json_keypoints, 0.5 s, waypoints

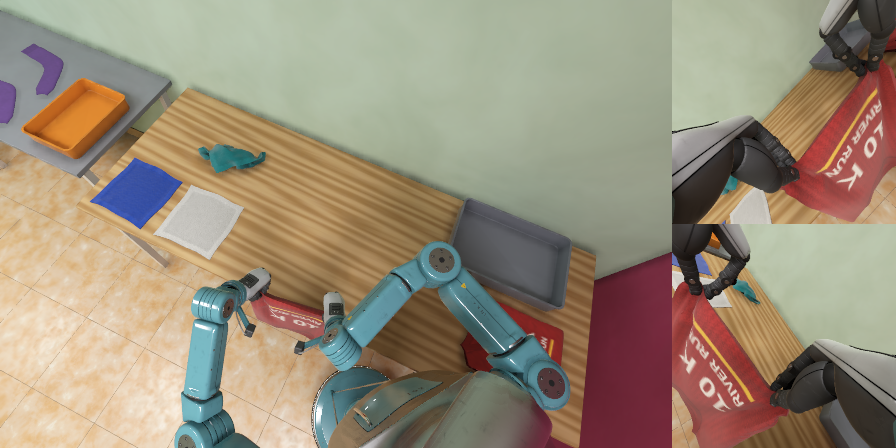R 376 40 378, 1 0 -100, 86 -51 1, 0, tips 13 37 125, 22 50 125, 4 51 126. L 514 178 379, -1 0 -100, -52 86 1, 0, tips 16 -36 124, 21 -51 126, 7 -51 125. Base. Camera 243 175 1296, 35 -27 -90, -47 -88 8
{"right": {"points": [374.8, 40.2, 498.1, 367.0, 45.3, 378.0, 384.1, 35.0, 378.1], "thumb": [13.4, 36.6, 125.4], "index": [21.7, 49.7, 125.5], "middle": [3.6, 51.4, 125.6]}, "left": {"points": [514.7, 178.0, 498.7, 508.6, 186.7, 378.8, 519.0, 169.6, 378.7], "thumb": [16.3, -36.2, 124.2], "index": [20.5, -50.9, 125.5], "middle": [7.2, -50.9, 125.3]}, "base": [0.0, 0.0, 0.000]}

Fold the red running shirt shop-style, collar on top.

{"right": {"points": [374.6, 40.2, 498.2, 366.6, 45.2, 378.1, 383.8, 34.9, 378.2], "thumb": [18.4, 70.2, 109.8], "index": [18.3, 28.2, 114.6], "middle": [4.7, 41.4, 120.0]}, "left": {"points": [515.0, 178.0, 498.8, 508.9, 186.7, 378.9, 519.2, 169.6, 378.7], "thumb": [18.5, -64.4, 111.6], "index": [19.3, -32.1, 116.5], "middle": [5.2, -41.0, 119.9]}, "base": [0.1, 2.3, -0.009]}
